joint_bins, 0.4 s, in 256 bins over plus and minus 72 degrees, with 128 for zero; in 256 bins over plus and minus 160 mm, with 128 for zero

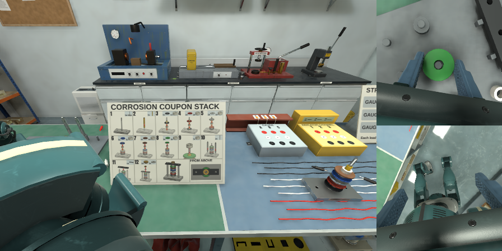R joints 133 30 -81 92 -48 115 -105, 335 -110 449, 0 0 -100, 0 -100 0, 110. L joints 106 122 -115 41 -101 49 28, -79 892 29, -10 48 -87, 98 19 -1, 49. Torso joints 394. Base. Head 44 34. Camera 93 61 500, 60 57 -56, 69 -72 0

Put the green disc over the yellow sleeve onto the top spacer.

128 128 128 128 128 128 128 255 108 131 148 139 131 137 130 94 128 128 128 128 128 128
